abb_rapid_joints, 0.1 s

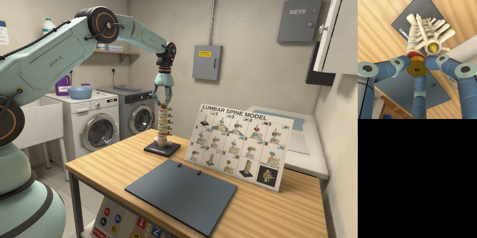R joints 12 42 58 1 76 62, 619 -130 1100, 0 1 -100, 26 -97 -1, 22, tips 0 -19 146, 16 11 146, -13 13 146. Torso joints 317. Base. Camera -220 -548 1314, 89 35 -30, 38 -92 6
MoveAbsJ [12.2,41.8,57.7,1.4,76.3,62.4], vmax, fine, tool0;
g_MoveTo 22.3;
Set_thumb [0.0,-19.5,146.3];
Set_index [16.2,10.8,145.9];
Set_middle [-13.3,13.0,146.0];
Set_torso [316.9];
Set_base [0.0,0.0,0.0];

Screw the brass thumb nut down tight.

MoveAbsJ [12.1,41.6,57.9,1.4,76.1,88.5], vmax, fine, tool0;
g_MoveTo 7.3;
Set_thumb [0.0,-7.5,140.3];
Set_index [-0.8,5.8,137.9];
Set_middle [-2.3,-5.0,137.0];
